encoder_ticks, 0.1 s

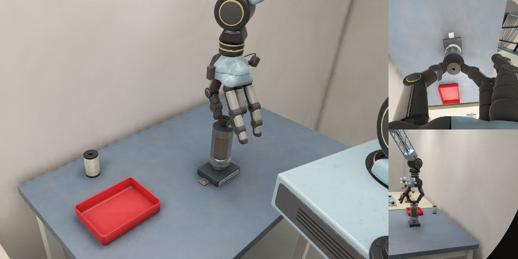R joints 24 18 49 134 -23 37 -143, 470 149 995, -1 0 -100, -99 -11 1, 28, tips 0 -26 176, 30 95 176, 0 26 178, -30 108 170. Torso joints 515. Camera -181 629 1453, 73 -43 -53, -48 -87 5
2321,2254,2607,3575,1784,2464,416,28,0,-26,176,30,95,176,0,26,178,-30,108,170,515

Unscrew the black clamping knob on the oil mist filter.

2319,2251,2602,3577,1792,2456,437,29,0,-27,176,30,95,176,0,26,178,-30,108,170,515
